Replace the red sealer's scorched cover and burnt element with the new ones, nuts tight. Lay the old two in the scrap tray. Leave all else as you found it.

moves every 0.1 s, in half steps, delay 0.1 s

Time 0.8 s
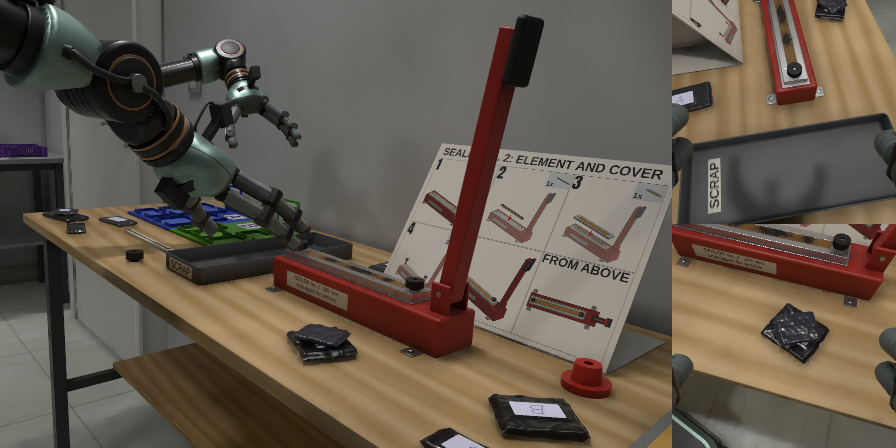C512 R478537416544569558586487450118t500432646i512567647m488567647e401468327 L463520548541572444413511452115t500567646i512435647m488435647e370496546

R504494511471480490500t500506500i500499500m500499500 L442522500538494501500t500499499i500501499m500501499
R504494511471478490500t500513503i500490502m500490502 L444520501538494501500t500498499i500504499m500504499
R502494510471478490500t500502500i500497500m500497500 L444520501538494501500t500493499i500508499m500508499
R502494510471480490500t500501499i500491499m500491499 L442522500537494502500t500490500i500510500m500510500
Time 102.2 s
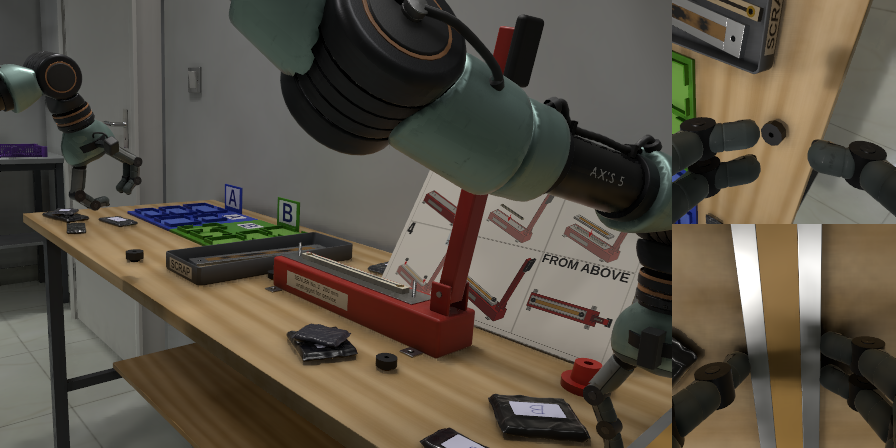C512 R577578371500600500567500426041t500471646i512529647m488529647e506493348 L406546508526588539442546433026t500522630i512479630m488479631e335517433

Rt500526489i500478493m500478493
Rt500526490i500478494m500478494
hold
R497496500
R497486500
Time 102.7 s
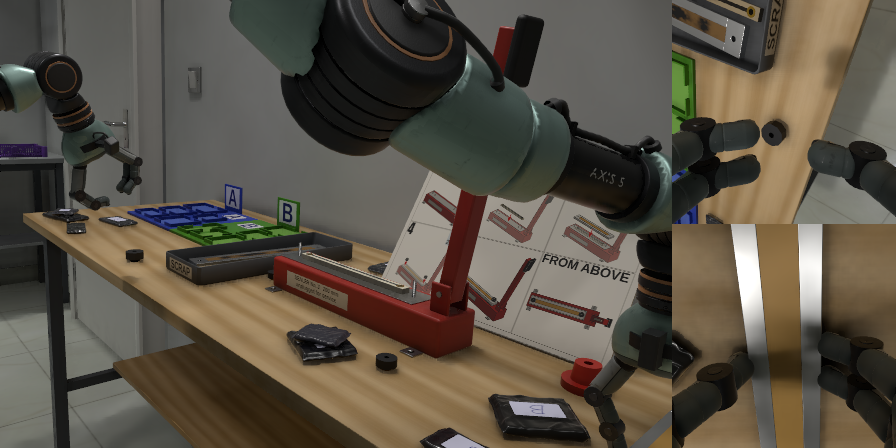C512 R577578371500600499567499426038t500473645i512528646m488528646e506493348 L406545508526588539442546433026t500522630i512479630m488479631e335517433

R497474500
R499464498
R496466498
R496472498
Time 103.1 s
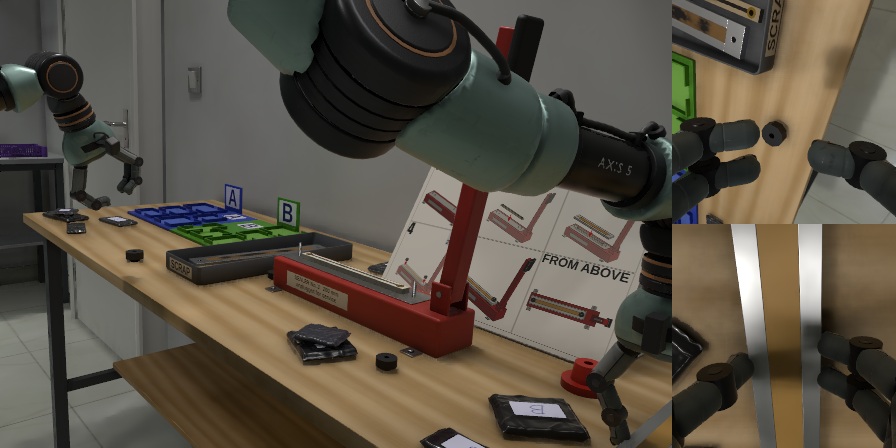C512 R578573371500600499567500426038t500473645i512528646m488528646e505493345 L406545508526588539442546433026t500522630i512479630m488479631e335517433

R497482500
hold
hold
hold
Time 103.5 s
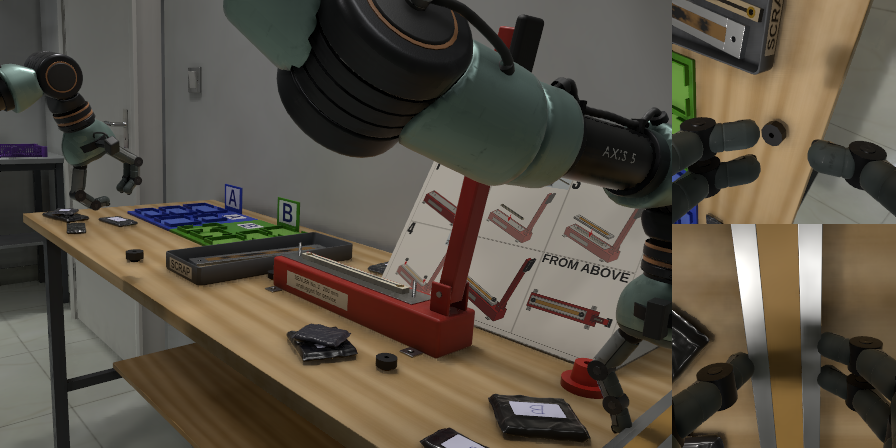C512 R577571371500600499567500426038t500473645i512528646m488528646e505493343 L406545508526588539442546433026t500522630i512479630m488479631e335517433

R487492502504498502500
R474488505508494504500
R453482508512488506500
R434476515517480510500
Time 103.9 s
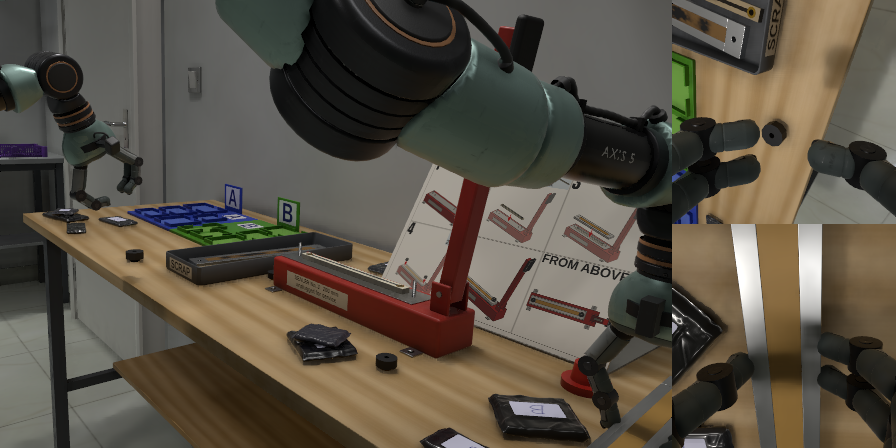C512 R572569372497600504571505429038t500473645i512528646m488528646e503493337 L406545508526588539442546433026t500522630i512479630m488479631e335517433

R416474521518474511500
R406472525518470511500
R402472529520468510500
R404472532520466507500
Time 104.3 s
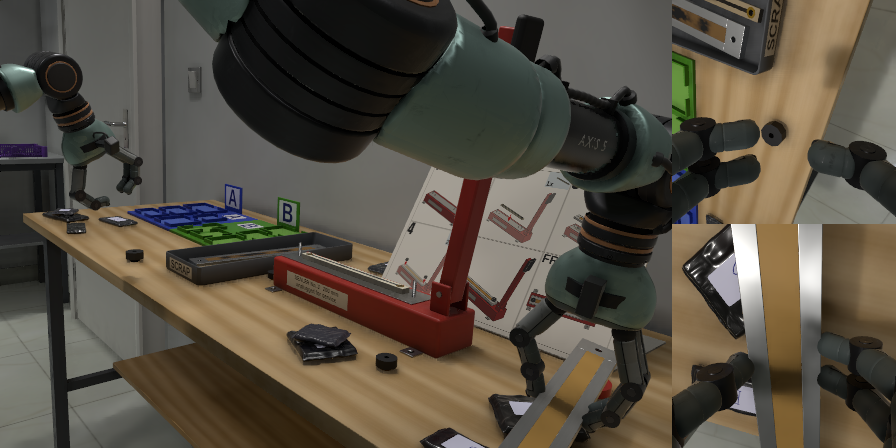C512 R553564378488598516583519448038t500473645i512528646m488528646e498491321 L406545507526588539442546433026t500522630i512479630m488479631e335517433

R404472539518466504500
R409474546516464501500
R414476552516464498500
R416478561515464496500
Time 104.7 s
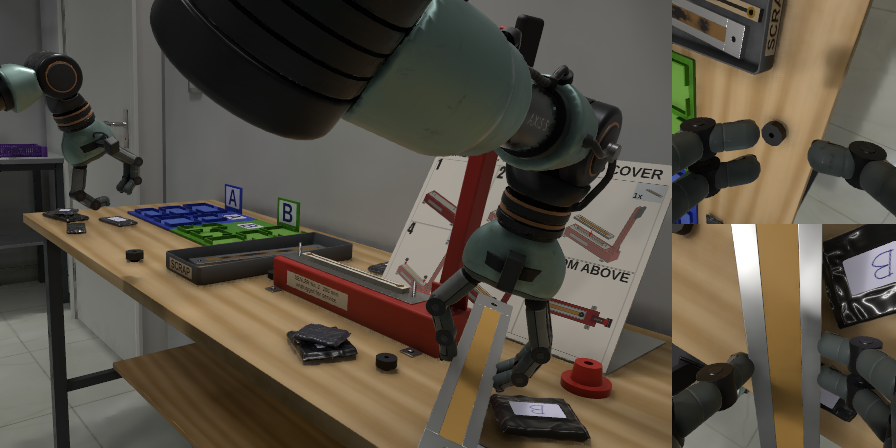C512 R534560388482595524593524474038t500473645i512528646m488528646e494489314 L406545508526588539442546433026t500522630i512479630m488479631e335517433

R425478566511464494500
R431480572508464491500
R437482582507464490500
R444482592504464489500
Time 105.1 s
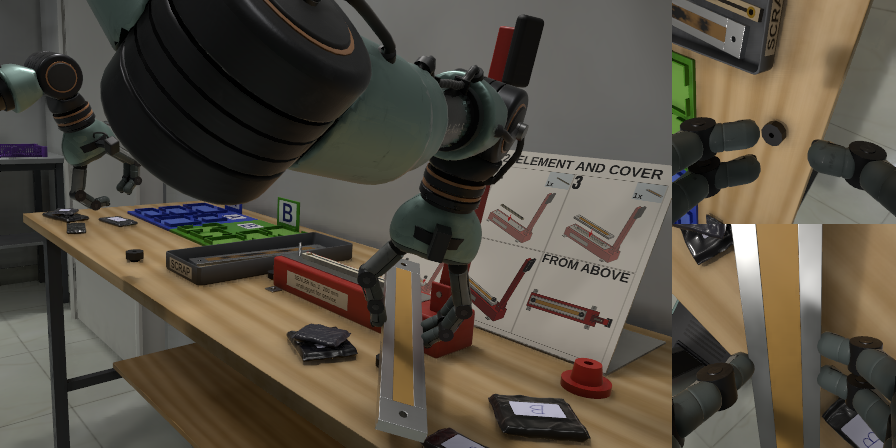C512 R521557401481595525598520498038t500473645i512528646m488528646e489497318 L406545508526588539442546433026t500522630i512479630m488479631e335517433

R451484602500464487500
R459486606499464486500
R468488607498466487500
R475488609495470486500
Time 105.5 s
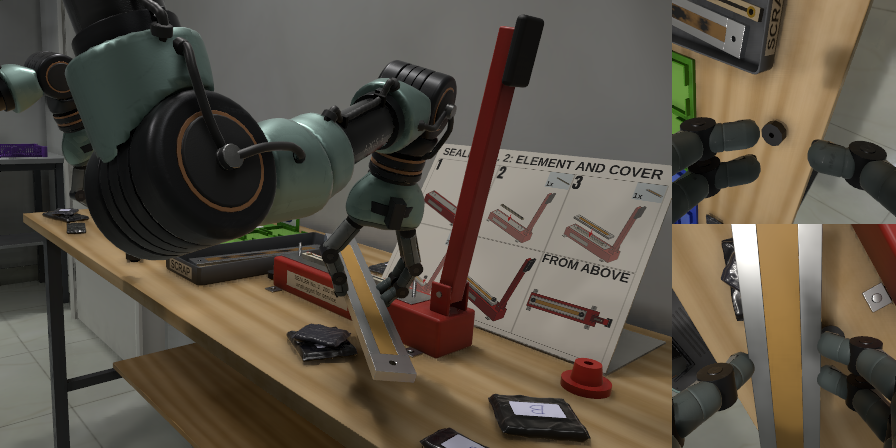C512 R511554423484596521596511524038t500473645i512528646m488528646e476514344 L406545508526588539442546433026t500522630i512479630m488479631e335517433

R481488612495470486500
R487490610492472486500
R493492610492474486500
R497492612492474486500
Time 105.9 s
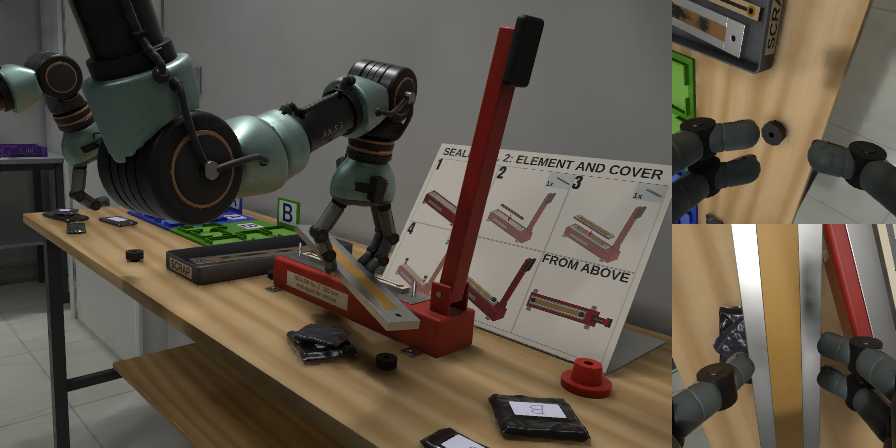C512 R508553447489599513590504544038t500473645i512528646m488528646e465515376 L406546508526588539442546433026t500522630i512479630m488479631e335517433

R501492612490474487500
R503494608489476488500
R506496591490482487500t500525491i500478493m500478493
R506498575493484490500
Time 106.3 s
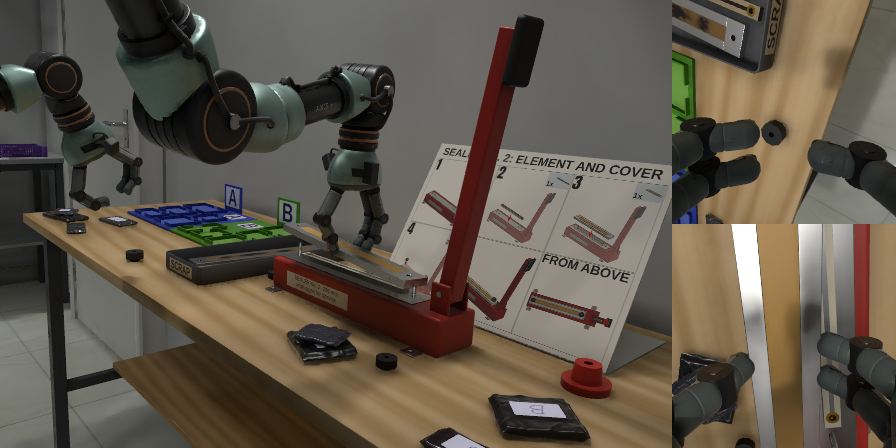C512 R509552473497600502579501561038t500473645i512528646m488528646e466499405 L406546508526588539442546433026t500522630i512479630m488479631e335517433

R504508542496492495500
R502516513500498497500
R502514499
hold
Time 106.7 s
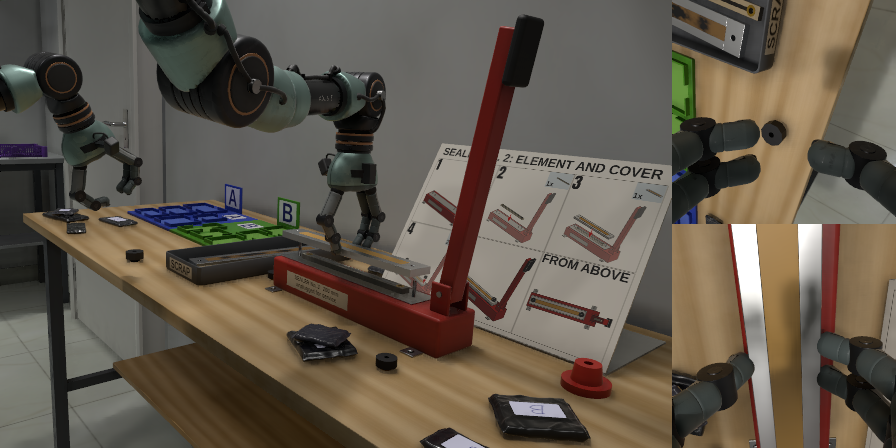C512 R509555479500600500576500565038t500473645i512528646m488528646e468494410 L406546508526588539442546433026t500522630i512479630m488479631e335517433

hold
hold
hold
hold
R501496494
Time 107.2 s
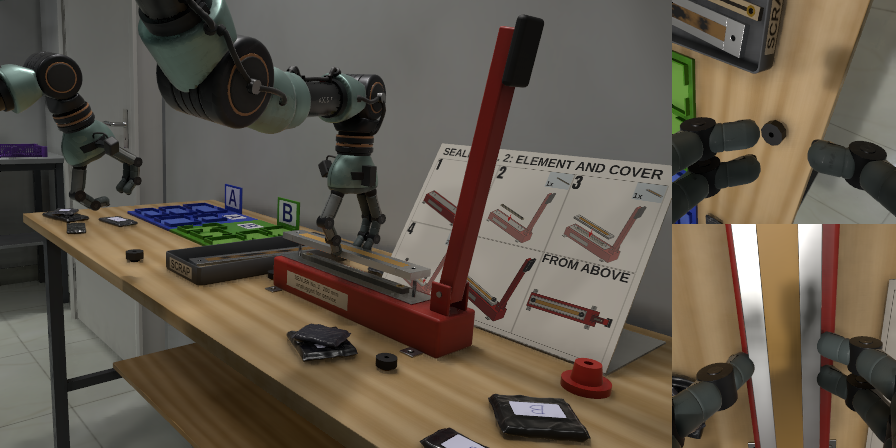C512 R509555479500600500576500565038t500473645i512528646m488528646e468494410 L406546508526588539442546433026t500522630i512479630m488479631e335517433

hold
hold
R500496497
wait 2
R502500499
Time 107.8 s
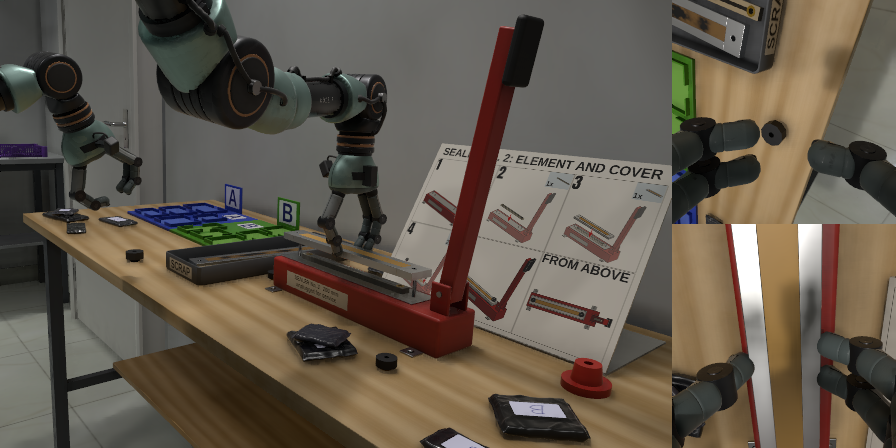C512 R510555478500600500576500565038t500473645i512528646m488528646e469494410 L406546508526588539442546433026t500522630i512479630m488479631e335517433

R503502498
R503502498
R500502497
R500504497
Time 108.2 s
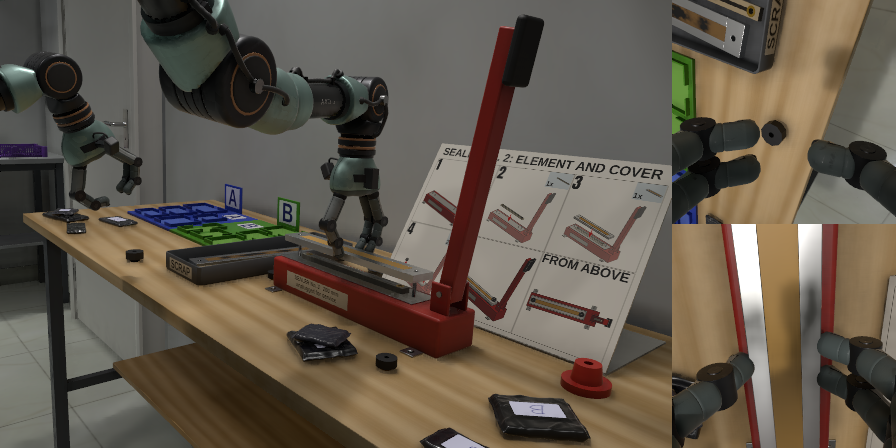C512 R511557478500600500576500565038t500473645i512528646m488528646e469494410 L406546508526588539442546433026t500522630i512479630m488479631e335517433

R499506498
R499502498
hold
hold
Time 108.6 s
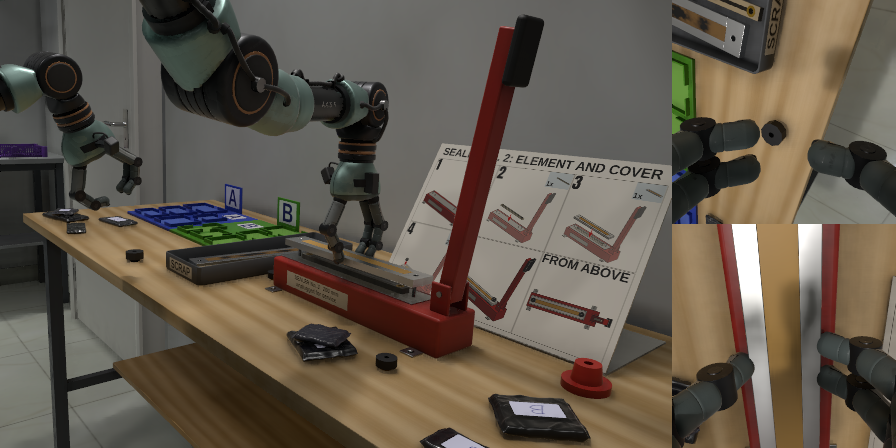C512 R511558479500600500576500564038t500473645i512528646m488528646e470494410 L406546508526588539442546433026t500522630i512479630m488479631e335517433

hold
R499502498
R499508498
R500516497
R500518497
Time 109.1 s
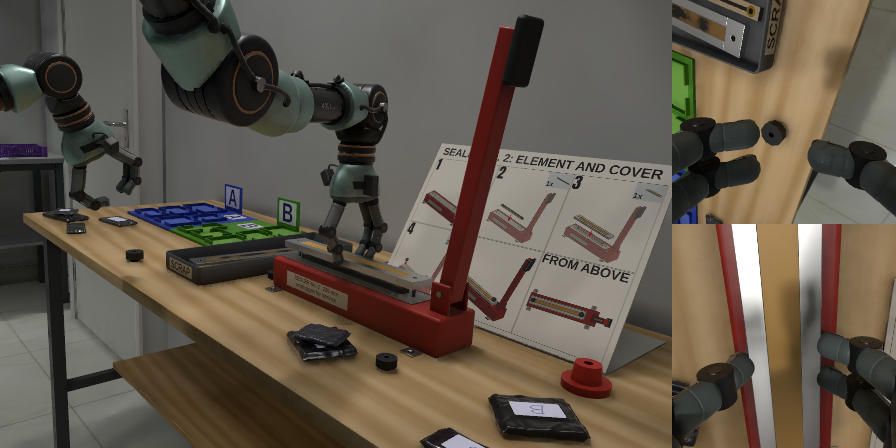C512 R510559479500600500576500565038t500473645i512528646m488528646e470494410 L406546508526588539442546433026t500522630i512479630m488479631e335517433

R499514496
R499508498
R498504497
hold
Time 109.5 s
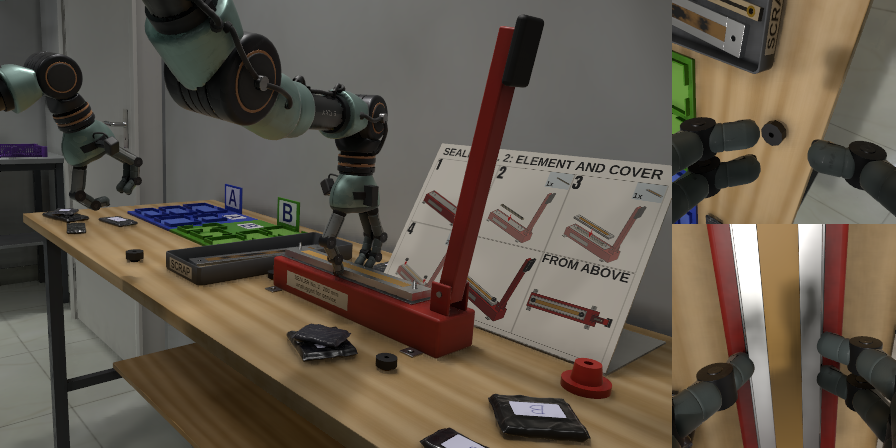C512 R511563478500600500576500564038t500473645i512528646m488528646e470493410 L406546508526588539442546433026t500522630i512479630m488479631e335517433

hold
Rt500513497i500488497m500488497 L508502501500500497500
Rt500501500i500499500m500499500 L519506506499500496500
R500492497t500499500i500501500m500501500 L541516512498500497500
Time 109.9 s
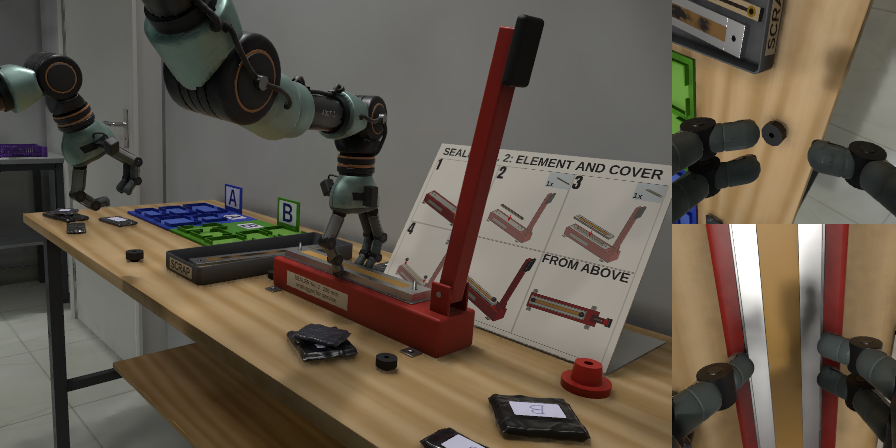C512 R511563478500600500576500564038t500473645i512528646m488528646e470493410 L406546508527588539442547433026t500522630i512479630m488479631e335517433

R500484497t500498500i500503500m500503500 L560524517494502499500
R500468497t500497500i500504500m500504500 L573524518493502500500
R500460497t500493500i500506500m500506500 L571520514491500502500
R499464498 L556512508491500502500
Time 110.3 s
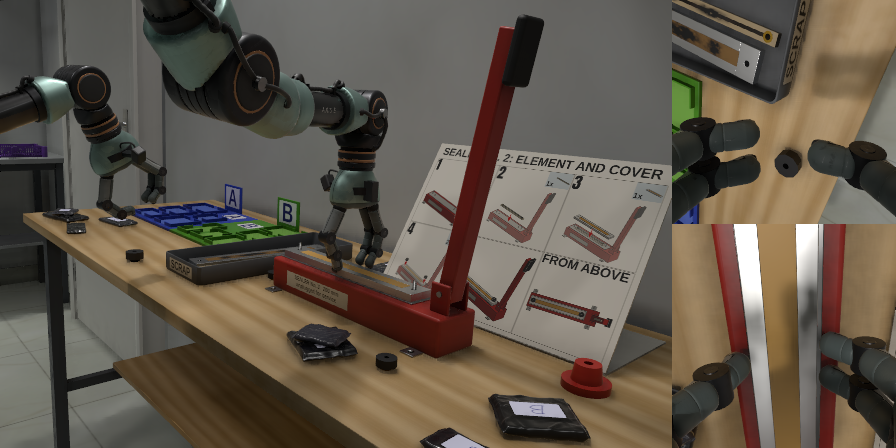C512 R511560478500600500576500565044t500470645i512530647m488530647e470494410 L418551512528589535442545432026t500522630i512479630m488479631e351519433

R498474497i500504500m500504500 L534504502494500502500
R500480490502500499500 L514498499
R507482480508500497500 L503498498
R516476461515500496500t500499500
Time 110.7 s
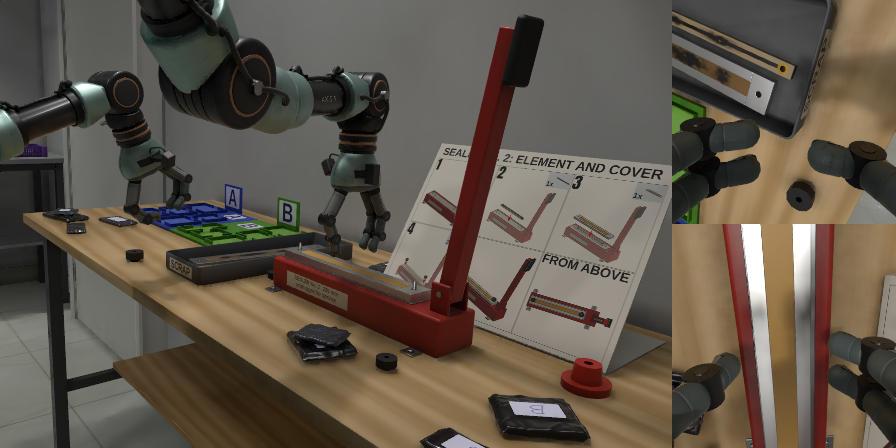C512 R511554478501600502576498565055t500464645i512536647m488535647e468497408 L426553513527591531442541430026t500522630i512479630m488479631e362519435

R520468443519498496500
R519468428523498490500
R516472418523496488500
R509480406524496485500
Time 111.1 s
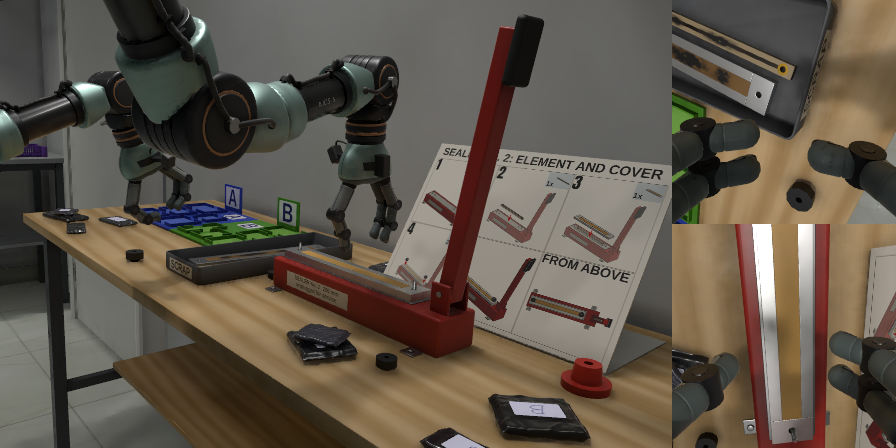C512 R515548468505599515575487564056t500463645i512536647m488536647e464506397 L427553513527591531442541430026t500522630i512479630m488479631e362519435

R501490402522496483500
R493498398516494481500
R490502397512494479500
R487502400507494480500
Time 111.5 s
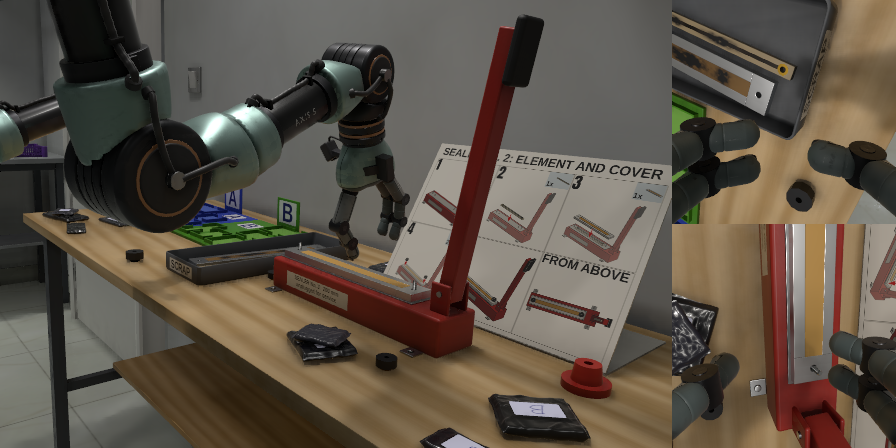C512 R516546447516594530570468564056t500463645i512536647m488536647e457517373 L427553513527591531442541430026t500522630i512479630m488479631e362519435

R486502401503494480500
R487498410500494480500
R489496418497494482500
R492494443496494488500
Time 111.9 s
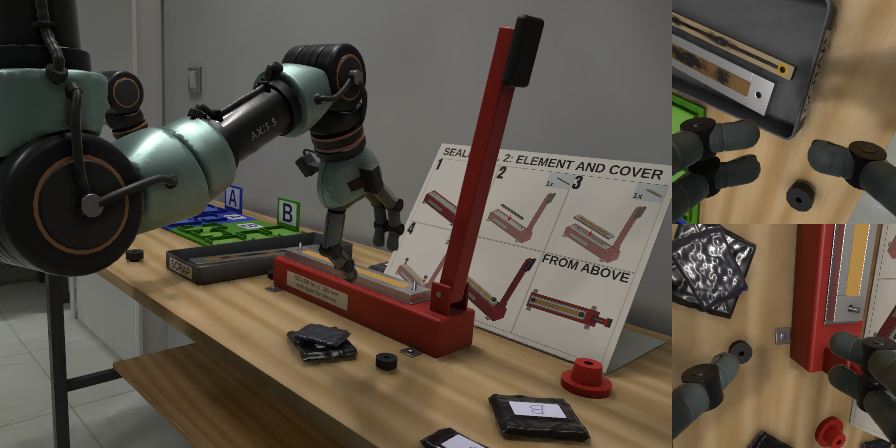C512 R513546424530589534560454566056t500463645i512536647m488536647e451518341 L427553513527591531442541430026t500522630i512479630m488479631e362519435

R495494464497496492500
R498496481496498495500
hold
R499498498
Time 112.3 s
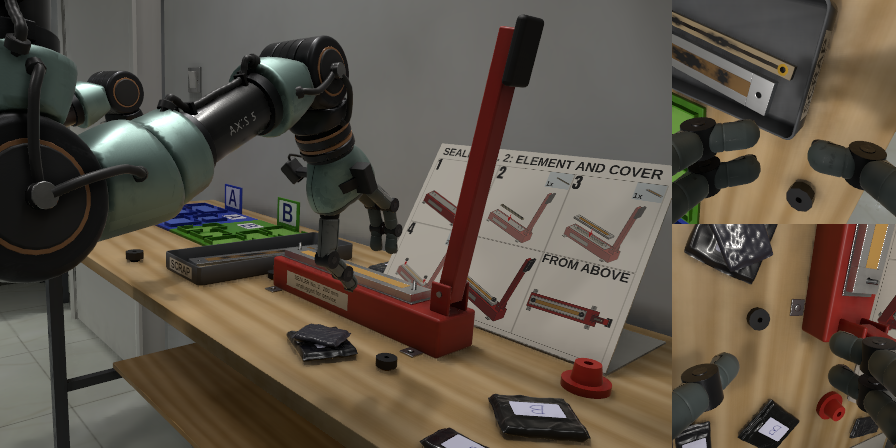C512 R512545418534588533555453569056t500463645i512536647m488536647e451517335 L427553513527591531442541430026t500522630i512479630m488479631e362519435

hold
hold
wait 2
L499496498
hold
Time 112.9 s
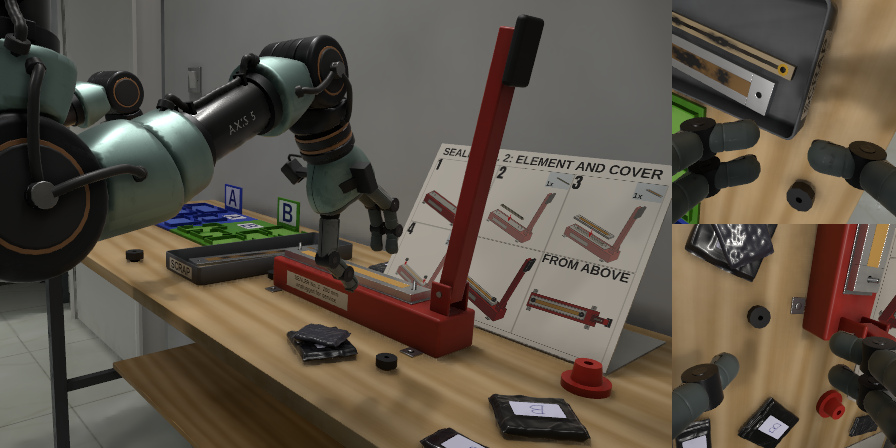C512 R512545417534588533556453569056t500463645i512536647m488536647e451517335 L427553513527591531442541430026t500522630i512479630m488479631e362519435

hold
hold
B500500493
B501499477
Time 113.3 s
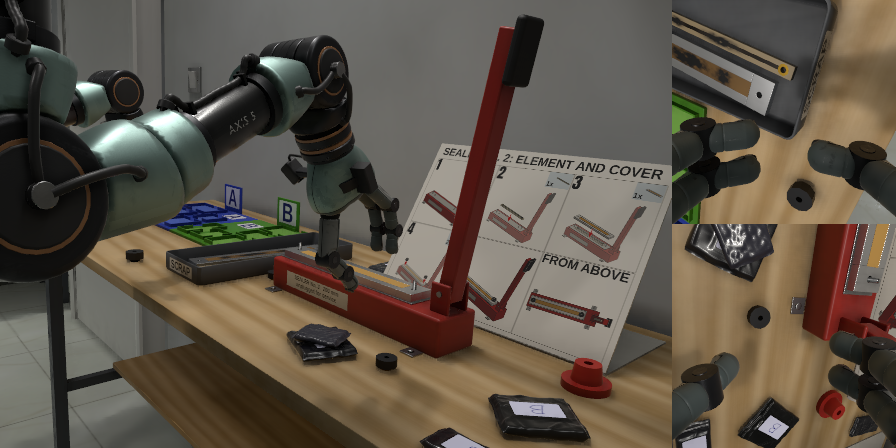C512 R513545417534588533556453568056t500463645i512536647m488536647e450517335 L428552512527591531441541430026t500522630i512479630m488479631e362519435

B502499460
B502498450
B502498450
B502498461
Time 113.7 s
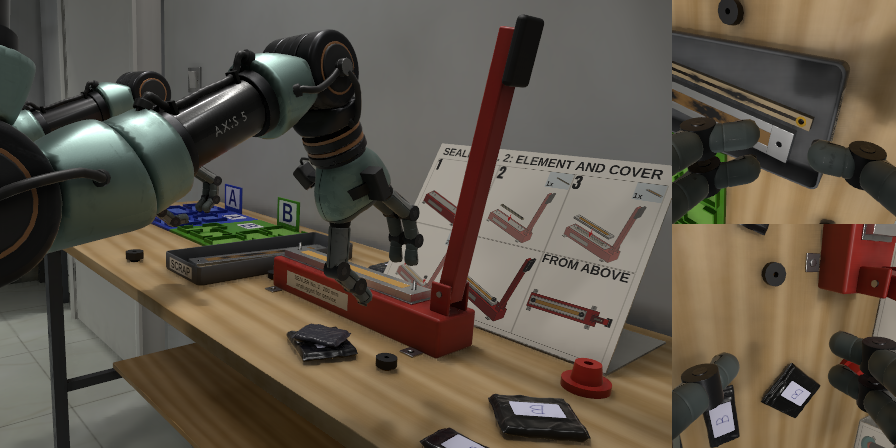C512 R517545403538588528564453561056t500463645i512536647m488536647e446517329 L443552508530591527434541437026t500522630i512479630m488479631e368519438

B501499480
hold
hold
hold
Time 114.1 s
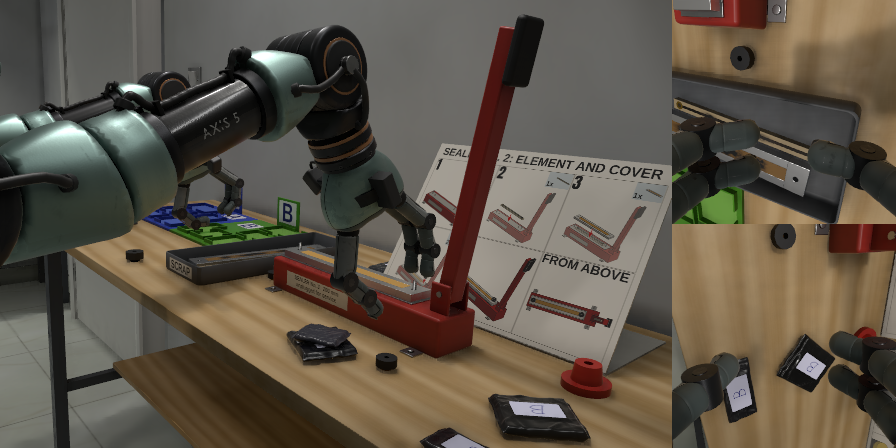C512 R518545396539588527567453558056t500463645i512536647m488536647e443517325 L451552504532591526431541441026t500522630i512479630m488479631e374519439

hold
hold
hold
Lt500504504i500496505m500496504
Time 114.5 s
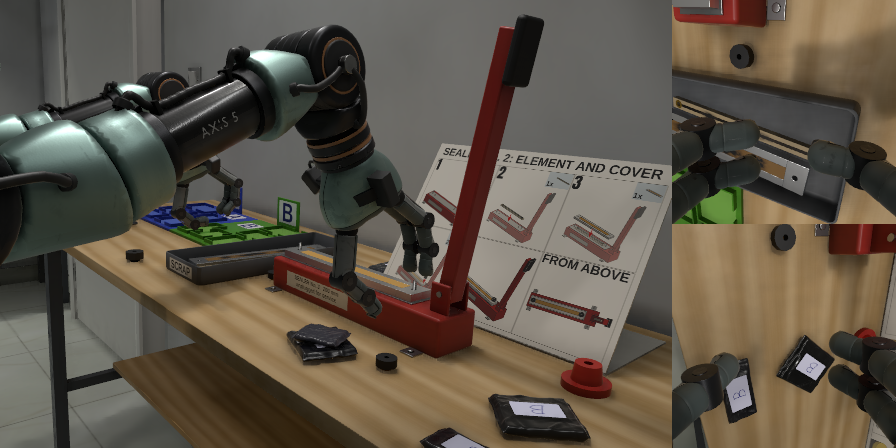C512 R518545396539588526567453558056t500463645i512536647m488536647e443517325 L451552504532591526431541441026t500522630i512479630m488479631e374519439

Lt500517513i500482514m500481513
Lt500537517i500463517m500462517
Lt500544512i500458512m500458512
Li500465503m500465503
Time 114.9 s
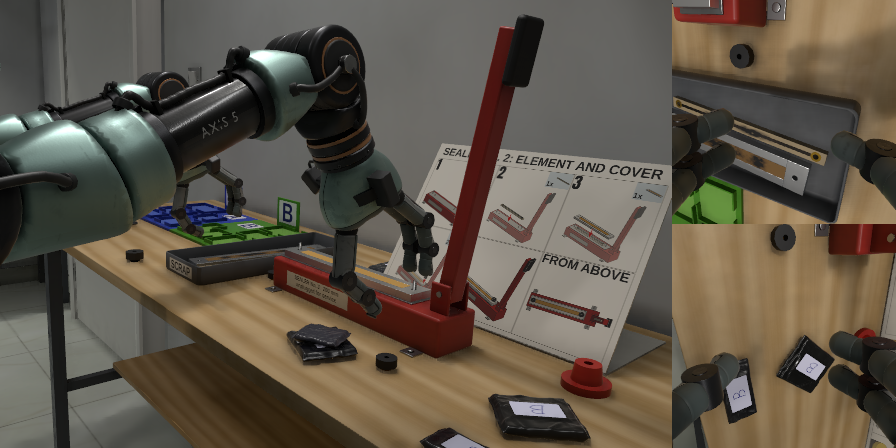C512 R518545396539588526567453558056t500463645i512536647m488536647e443517325 L450552504532591526431541441091t500554647i512446648m488446648e374519439

Lt500521498i500480498m500480498
Li500491498
hold
Rt500503500i500498500m500498500 Lt500499500i500502500m500502500
